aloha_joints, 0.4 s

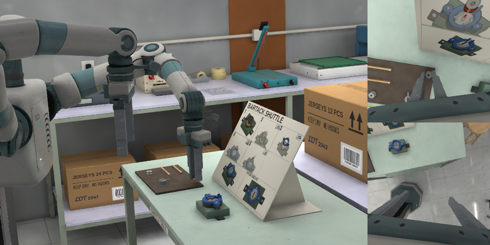R joints -13 131 30 118 -49 81 -139, 440 -350 289, 0 0 -100, 0 -100 0, 128. L joints 108 27 -116 102 -77 70 109, 600 120 35, 0 0 -100, 64 -77 0, 20. Torso joints 633. Base. Camera 656 -1824 694, -4 97 -23, 100 3 -5
[1.882, 0.465, -2.029, 1.772, -1.351, 1.218, 1.896, 0.15, -0.232, 2.291, 0.530, 2.059, -0.856, 1.418, -2.429, 1.00, 0.633, 0.000, 0.000, 0.000]

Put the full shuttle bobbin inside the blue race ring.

[1.920, 0.334, -1.941, 1.644, -1.253, 1.310, 1.800, 0.12, -0.234, 2.291, 0.530, 2.058, -0.856, 1.418, -2.430, 1.00, 0.633, 0.000, 0.000, 0.000]
